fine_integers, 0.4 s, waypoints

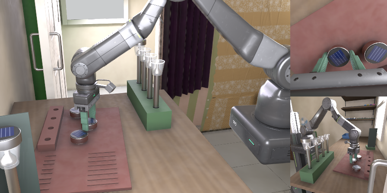R 680 -129 30, 0 0 -100, 35 93 0, 54. Camera 628 818 527, -14 -91 -39, -99 14 1
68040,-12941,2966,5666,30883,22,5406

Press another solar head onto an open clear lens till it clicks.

61795,-18291,14582,6515,30741,41,4146
